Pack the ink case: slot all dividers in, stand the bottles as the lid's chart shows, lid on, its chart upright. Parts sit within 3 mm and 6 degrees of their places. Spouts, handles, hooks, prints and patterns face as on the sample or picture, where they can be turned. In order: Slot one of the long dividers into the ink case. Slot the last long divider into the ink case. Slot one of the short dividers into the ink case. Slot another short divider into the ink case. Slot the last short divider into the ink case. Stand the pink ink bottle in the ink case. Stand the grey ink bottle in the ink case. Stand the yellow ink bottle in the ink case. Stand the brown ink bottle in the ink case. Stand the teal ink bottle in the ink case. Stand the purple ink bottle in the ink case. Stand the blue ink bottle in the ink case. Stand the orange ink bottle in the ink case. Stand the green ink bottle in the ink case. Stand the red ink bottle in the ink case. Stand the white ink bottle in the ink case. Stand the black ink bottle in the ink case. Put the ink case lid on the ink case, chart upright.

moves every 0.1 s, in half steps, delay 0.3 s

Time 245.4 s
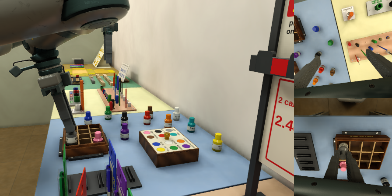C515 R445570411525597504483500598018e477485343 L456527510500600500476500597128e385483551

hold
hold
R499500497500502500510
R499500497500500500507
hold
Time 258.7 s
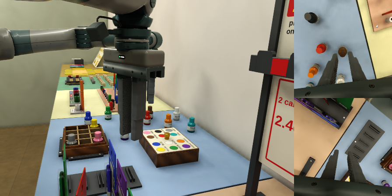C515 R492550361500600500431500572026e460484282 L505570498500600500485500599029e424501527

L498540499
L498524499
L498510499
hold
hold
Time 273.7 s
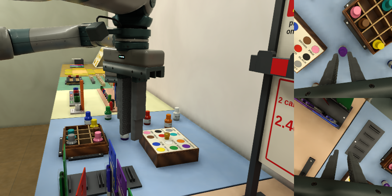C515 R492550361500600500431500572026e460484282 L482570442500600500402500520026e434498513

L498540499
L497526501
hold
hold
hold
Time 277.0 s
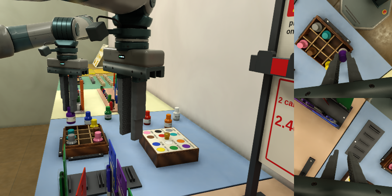C515 R492550361500600500431500572026e460484282 L435564438500600500406500534019e426491523

L497526501
hold
hold
hold
L498500499500500500510
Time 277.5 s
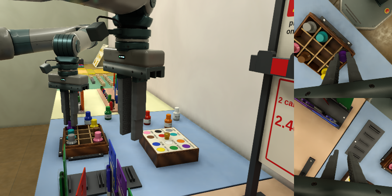C515 R492550361500600500431500572026e460484282 L435576438500600500406500534019e428500522

L498500499500500500507
hold
hold
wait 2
L499488502
L498468504e493476505
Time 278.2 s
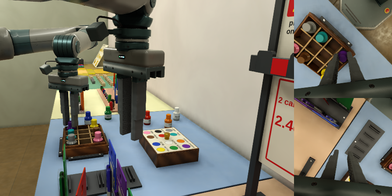C515 R492550361500600500431500572026e460484282 L435576438500600500406500534026e428500522

L501454523500502500500e476468524
L507452556500508500500e451472551
L515462589500514500500e427488575
L518478609500518500500e414504586
L519490614500520500500e411514584
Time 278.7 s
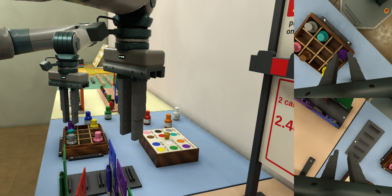C515 R493550361500600500431500572026e460484282 L435573439500600500406500535026e427497523

L519498614500522500500e411518575
L516504603501520498500
L514510586501514498500
L508510558503508499500
L504508531502504501500
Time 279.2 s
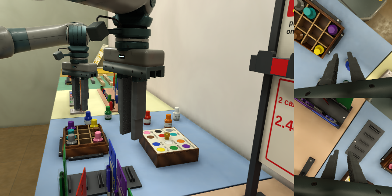C515 R492550361500600500431500572026e460484282 L439568460500600499411500546026e409497540

hold
hold
hold
hold
L497518496501500498503
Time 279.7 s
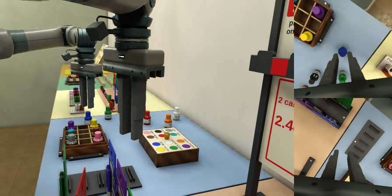C515 R492550361500600500431500572026e460484282 L441570473500600499415500552026e400500547

L498536495
L497546496
L499540497
L498524499
L498510499
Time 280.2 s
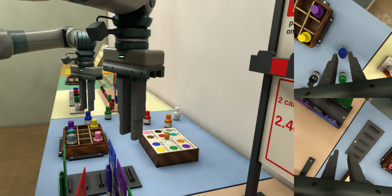C515 R492550361500600500431500572026e460484282 L441573472500600500415500552029e400502547

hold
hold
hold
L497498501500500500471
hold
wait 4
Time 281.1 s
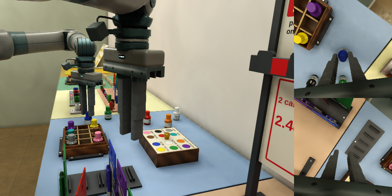C515 R492550361500600500431500572026e460484282 L441578472500600500415500552029e401505547

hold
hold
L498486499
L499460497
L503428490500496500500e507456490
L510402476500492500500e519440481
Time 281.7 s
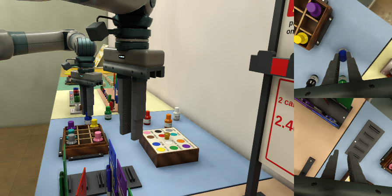C515 R492550361500600500431500572026e460484282 L441578472500600500415500552019e401505547

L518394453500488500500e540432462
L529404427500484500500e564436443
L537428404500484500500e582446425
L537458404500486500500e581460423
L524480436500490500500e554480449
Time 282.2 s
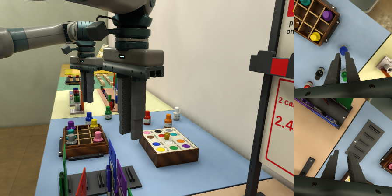C515 R492550361500600500431500572026e460484282 L443561467500600500412500548000e403496544

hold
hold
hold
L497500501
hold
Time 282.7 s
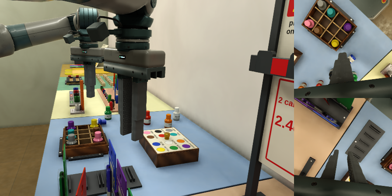C515 R493550361500600500431500572026e460484282 L449554453500600500409500541000e417487531

L498500504497504501538
L499508515490518506500
L499518531481534510500
L501526541473550517500
L502530544468560522500
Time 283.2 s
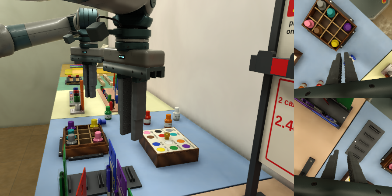C515 R492550361500600500431500572026e460484282 L449554453500600499409500542024e417488532

L502530544467566528500
L501530541471568530500
L501530541473568534500
L500532538479566536500e541546469
Re503500504 L501536537482566538500e556524453
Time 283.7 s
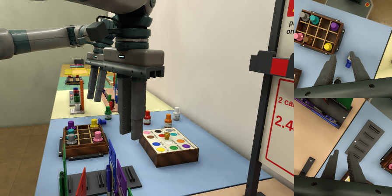C515 R492550361500600500431500572026e460484282 L450560462480596483433500574038e410500540

L501542532486562536500e561498444
L500556525492546525500e550492452
L498562517
L497546510501510503500
hold
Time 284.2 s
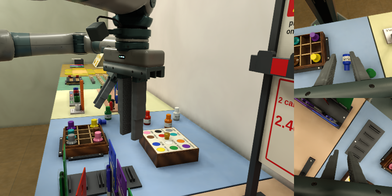C515 R492550361500600500431500572026e460484282 L451568470447584486475500597038e418508534

hold
L498500499
hold
hold
L498508499
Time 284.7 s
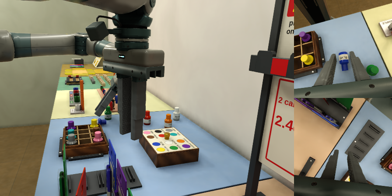C515 R492550361500600500431500572026e460484282 L451575471444582489482500598038e422509530

L498524499
L498540499500498500500
L498550499
L497546501
L497538501
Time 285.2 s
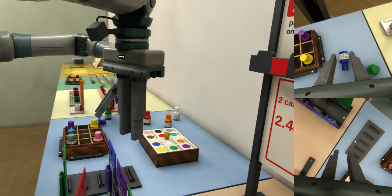C515 R492550361500600500431500572026e460484282 L451578471444582490482500598038e422510530

L497524501
hold
hold
L498500499
hold
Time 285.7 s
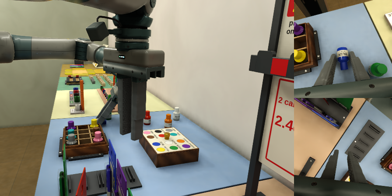C515 R492550361500600500431500572026e460484282 L451586471444582489481500598038e422515530

hold
L498498499500500500462
hold
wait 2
L497492501
L497466501
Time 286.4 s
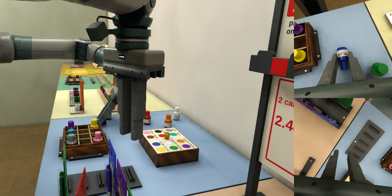C515 R492550361500600500431500572026e460484282 L451587471444582489481500598028e422516530

L499436497e503466499
L508410484504492502500e511448488
L516404470507482504500
L519424460516464508500
L519450460523450512500
L518474462527440514500
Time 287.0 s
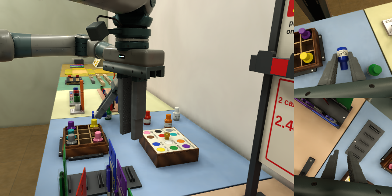C515 R492550361500600500431500572026e460484282 L452576470444582489478499598028e422510530

L519484465528438515500
L518488466529438518500e516480477
L517490464529438518500
L517490464531438518500
L519492465531438518500
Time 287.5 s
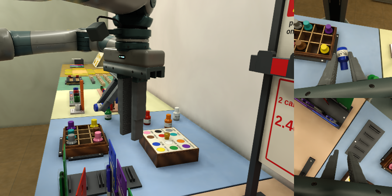C515 R492550361500600500431500572026e460484282 L456567461442579481445479580028e426504525

L519492465530440520500
L519494465529440522500
L517494464530440525500
L517494464530442525500e520488470
L517496464532442526500e521488468
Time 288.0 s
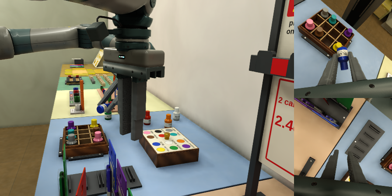C515 R492550361500600500431500572026e460484282 L461566454441576472421454541028e430500520

L519496465532442526500e522486466
L517496464533442528500
L519496465532444530500
L517496464532444530500
L519498465532446530500
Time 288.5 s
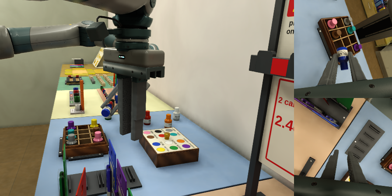C515 R492550361500600500431500572026e460484282 L465565446441572464425435493028e433497515

L517498464533446533500
L519498465533446533500
L517500464532448535500e521494459
L517500464532448535500
L517500464533450535500
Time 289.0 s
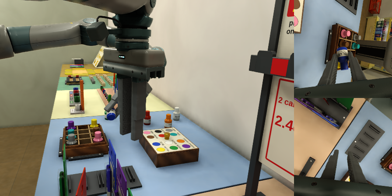C515 R492550361500600500431500572026e460484282 L469565438441568456454427450028e437495508

L519498465533450535500
L519500465533450535500
L519500465532450537500
L517502464534452538500e518518466
L516502465533452540500e519522467
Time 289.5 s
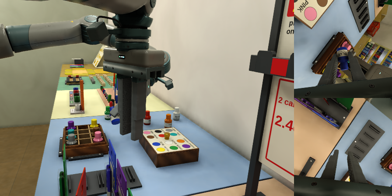C515 R492550361500600500431500572026e460484282 L474565430441564450497437423028e440493500

L516504465533454540500e517524468
L518504466535454541500e517530468
L517506464535454541500
L518512462533456540500
L523530456531462536500e519546451
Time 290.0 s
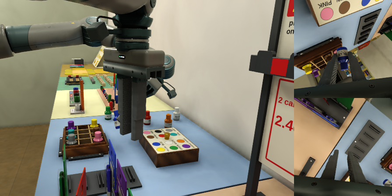C515 R492550361500600500431500572026e460484282 L478566422442560444542464417028e444495494

L522550453525470529500e525566443
L516568465516482517500
L507576483
L500564496502496501500
L497548501
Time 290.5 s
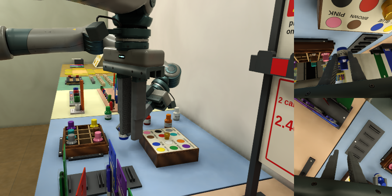C515 R492550361500600500431500572026e460484282 L483572412442557442570497428028e447502485

hold
L497510501
hold
hold
L497500501500500500514
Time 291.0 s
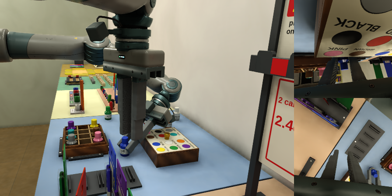C515 R492550361500600500431500572026e460484282 L484584411443557441572500430028e449512482

hold
hold
hold
L496494503
L501480507
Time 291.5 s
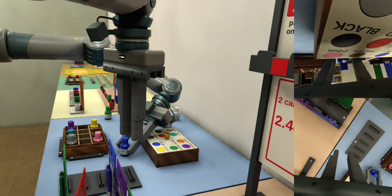C515 R493550361500600500431500572026e460484282 L484584411443557441572500430042e449512481

L507460513
L512436515
L513422518
L510422514
L504438509
L500462504
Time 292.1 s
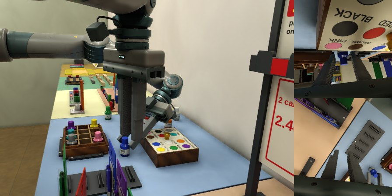C515 R492550361500600500431500572026e460484282 L485579413443557441572500430042e449509482

L496482503
hold
hold
hold
hold
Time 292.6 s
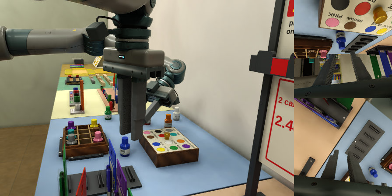C515 R492550361500600500431500572026e460484282 L487567414443558441572500430042e448503483

R495498502 L497494501500500500486
R484498496 L497478501
R471498491 L496460500504502497500
R461496489 L489462494519504481500e491422495
R459496488 L483476489538508461500e480376492
R471496491 L485498490551510445500e473362486
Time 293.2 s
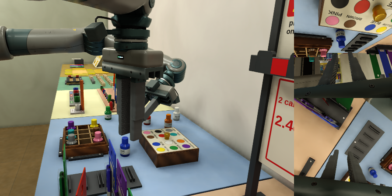C515 R491550360500600500431500572026e460484282 L487565414443557441572500430028e448503483

R484498496 L489514494557512439500e470372475
L496526500556512437500
R498500504 L499528502553512437500e469392448
L499528502550510438500e469402434
L497526501545510444500e476426433
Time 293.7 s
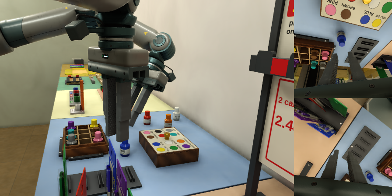C515 R485550358500600500431500572026e457484278 L485564412463587467567500426028e444479482

L496516500531506462500e486456450
L497508501515504481500e495484475
hold
hold
hold
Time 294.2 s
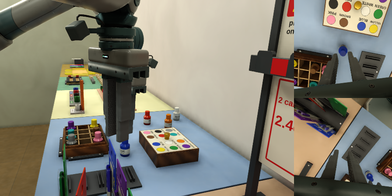C515 R485550358500600500431500572026e457484278 L484569412499600499562500422028e437459470

hold
hold
L496518500
L496536500
L497546501
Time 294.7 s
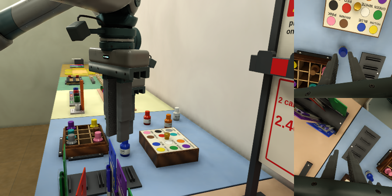C515 R486550358500600500431500572026e457484278 L485570412500600500562500421028e437458469

L498540499
L497524501
L497510501
hold
hold
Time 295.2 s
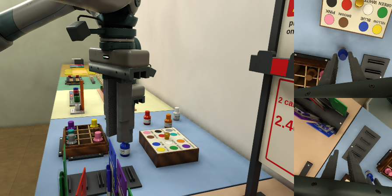C515 R486550358500600500431500572026e457484278 L485577412500600500562500421028e439462468

hold
hold
L497498501500500500472
hold
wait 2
L497486501
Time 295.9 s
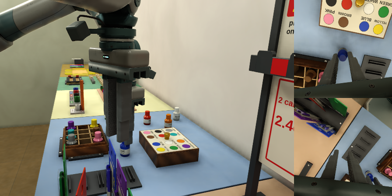C515 R486550358500600500431500572026e457484278 L485578412500600500562500421019e440463468

L497464501
L495434504500506500500
L488408510500518500500
L472404524500530500500
L446416542500536500500
L426440560500538500500
